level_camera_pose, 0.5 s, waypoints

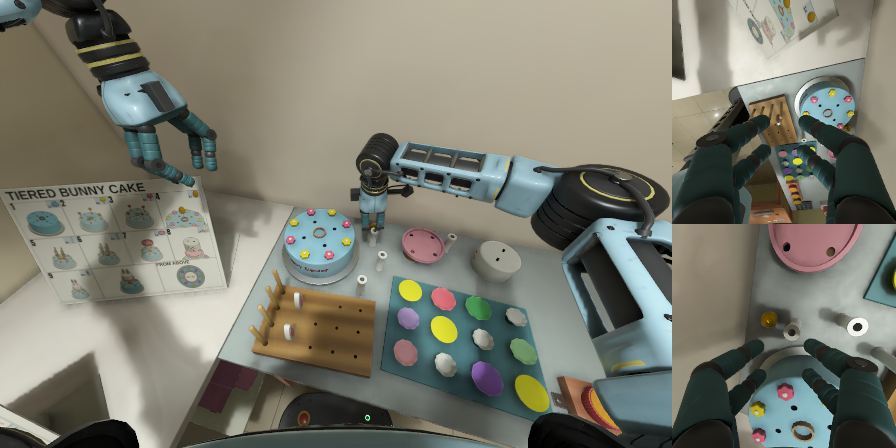R 94 456 421, 6 98 18, 1 18 -98, 40, tips 18 -28 131, 19 28 131, -19 28 131, -19 -28 131. L -236 217 308, 16 98 -8, 45 0 90, 29, tips 19 23 131, 19 -22 131, -19 -22 131, -19 23 131. Base. Camera 579, 0 75 66, 100 0 0
R524614355506598518501518402040t500500500i500500500m500500500r500500500 L441554327516598492545500590029t500500500i500500500m500500500r500500500 B500500500

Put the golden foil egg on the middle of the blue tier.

R527617359505599516442516420040 Li500500501m500500501
